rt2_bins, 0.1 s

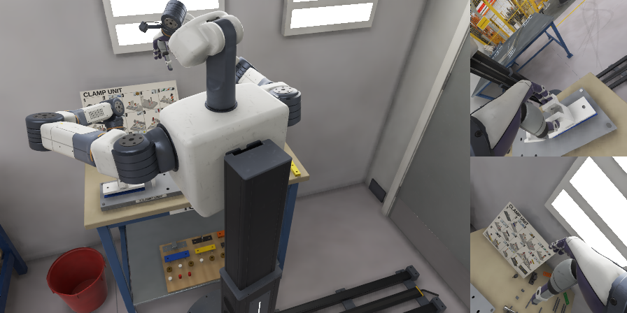R 592 -73 461, 0 0 -100, 100 0 0, 96, tips 15 -12 123, 21 106 124, 4 106 125, -13 107 122, -28 104 102. L 476 199 144, -1 0 -100, 96 -27 0, 38, tips 15 -18 124, 24 -71 125, 6 -71 126, -10 -43 56, -22 -42 51. Base. Camera -586 381 1015, 64 -43 -63, -54 -84 2

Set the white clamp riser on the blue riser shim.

0 128 128 128 128 128 128 0 128 128 128 128 128 128 128 128 128 128 128 128 128 128 128 128 128 126 128 128 128 192 128 128 128 128 128 128 128 128 128 128 128 128 128 128 128 128 128 128
